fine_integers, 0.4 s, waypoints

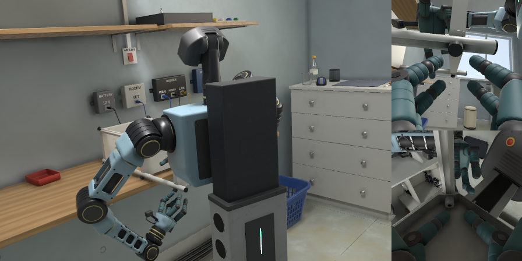R 294 28 845, -52 51 -68, 18 -71 -67, 112, tips 19 -92 115, 19 92 115, -19 17 131, -19 -17 131. L 253 62 775, 20 -74 64, -98 -19 8, 29, tips 19 23 131, 19 -23 131, -19 -22 131, -19 23 131. Base. Camera -944 601 1346, 86 -46 -23, -48 -87 -8
29425,2833,84542,-23503,-4801,5856,11170,1850,-9219,11496,1857,9229,11517,-1857,1679,13140,-1857,-1663,13114,25323,6247,77535,8069,-5592,16073,2920,1873,2256,13129,1857,-2284,13092,-1857,-2224,13096,-1857,2252,13096,0,0,0

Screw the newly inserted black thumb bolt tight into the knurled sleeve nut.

28747,3953,84601,-23952,-4672,5796,11170,1851,-9171,11489,1857,9157,11581,-1857,1635,13137,-1857,-1660,13113,25146,7830,77482,7936,-5665,15907,2961,1886,2269,13093,1857,-2295,13086,-1857,-2152,13073,-1857,2224,13101,-1,-1,0
